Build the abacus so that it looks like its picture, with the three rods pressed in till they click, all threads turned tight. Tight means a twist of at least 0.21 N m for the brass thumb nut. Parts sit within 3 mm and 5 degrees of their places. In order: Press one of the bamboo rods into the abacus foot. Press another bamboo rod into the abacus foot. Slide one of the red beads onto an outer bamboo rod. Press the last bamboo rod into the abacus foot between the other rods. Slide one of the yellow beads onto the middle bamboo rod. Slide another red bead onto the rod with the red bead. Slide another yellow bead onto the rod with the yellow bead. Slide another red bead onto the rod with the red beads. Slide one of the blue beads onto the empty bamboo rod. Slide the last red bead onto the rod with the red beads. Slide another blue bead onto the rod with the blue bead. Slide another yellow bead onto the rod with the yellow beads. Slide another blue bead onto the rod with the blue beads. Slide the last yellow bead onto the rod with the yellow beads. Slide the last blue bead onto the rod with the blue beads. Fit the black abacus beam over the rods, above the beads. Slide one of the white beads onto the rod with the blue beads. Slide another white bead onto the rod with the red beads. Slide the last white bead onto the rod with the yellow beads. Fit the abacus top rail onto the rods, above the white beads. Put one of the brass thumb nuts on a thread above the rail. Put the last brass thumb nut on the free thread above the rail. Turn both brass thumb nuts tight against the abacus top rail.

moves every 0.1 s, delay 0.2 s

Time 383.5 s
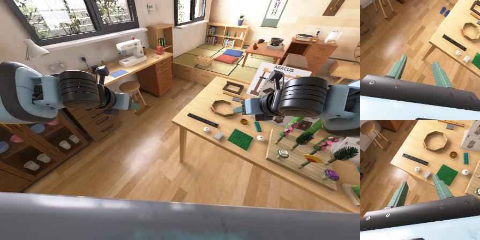C544 R566577345494574567600500509059e636534270 L451577350513574566598500481060e374532282 E503545

B551521459
B548519463
B544518465
B540517468
B535515472
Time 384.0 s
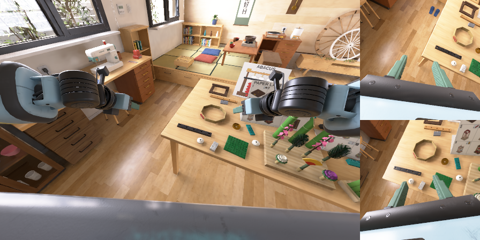C544 R566577345494574567600500509059e636534270 L451577350513574566598500481060e374532282 E503545

B531513476
B526511479
B520509483
B515507488
B510504492
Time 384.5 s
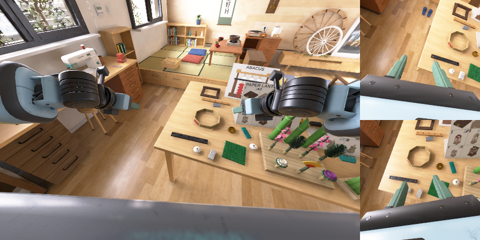C544 R566577345494574567600500509059e636534270 L451577350513574566598500481060e374531282 E503545

B505502496
hold
hold
hold
hold
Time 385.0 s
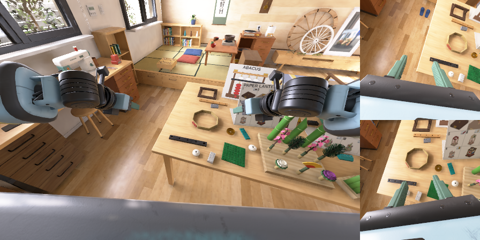C544 R566577345494574567600500509059e635534270 L451577350512574566598500481060e374532282 E503545

hold
hold
hold
hold
B503500494
B510501480
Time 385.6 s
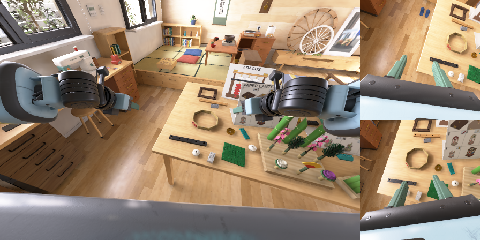C544 R566577345494574567600500509059e635534270 L451577350512574566598500481060e374532282 E503545

B519502463
B528503449
B533504439
B535504434
B534503435
